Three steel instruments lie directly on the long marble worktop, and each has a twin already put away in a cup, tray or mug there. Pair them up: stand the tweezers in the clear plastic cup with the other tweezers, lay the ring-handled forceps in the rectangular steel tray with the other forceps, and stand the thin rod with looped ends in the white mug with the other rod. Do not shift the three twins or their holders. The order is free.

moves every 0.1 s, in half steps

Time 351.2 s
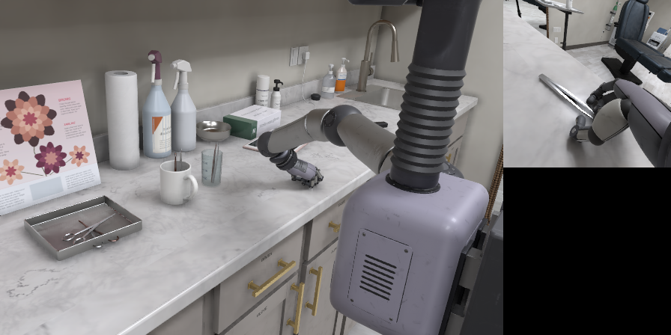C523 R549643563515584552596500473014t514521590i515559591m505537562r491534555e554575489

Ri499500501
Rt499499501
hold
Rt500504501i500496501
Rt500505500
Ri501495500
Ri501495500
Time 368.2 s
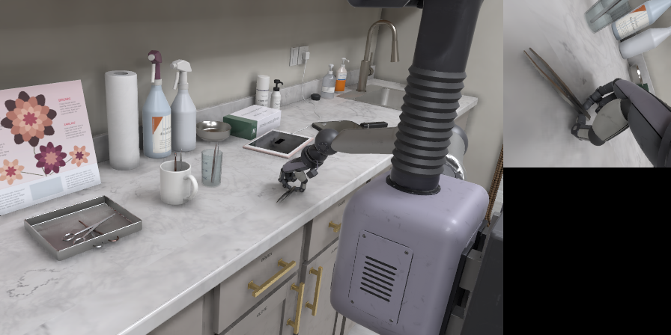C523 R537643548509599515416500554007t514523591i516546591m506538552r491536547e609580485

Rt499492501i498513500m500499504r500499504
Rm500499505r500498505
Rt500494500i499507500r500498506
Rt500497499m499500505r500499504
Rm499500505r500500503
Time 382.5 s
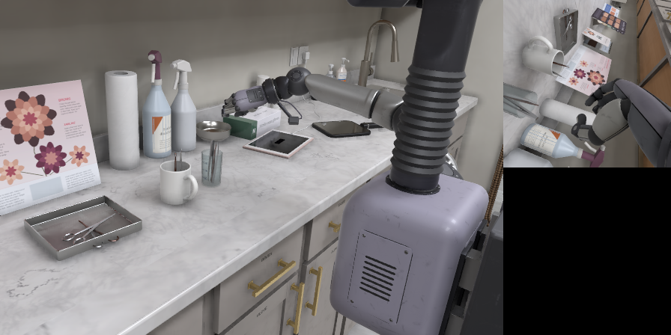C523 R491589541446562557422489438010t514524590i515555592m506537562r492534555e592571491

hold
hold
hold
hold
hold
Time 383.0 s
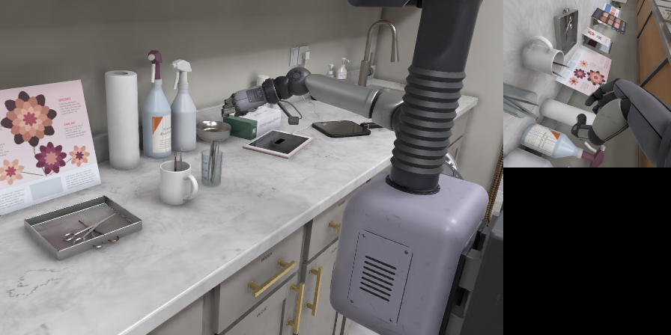C523 R491589541446562557422489438010t514524590i515555592m506537562r492533555e592571491

done
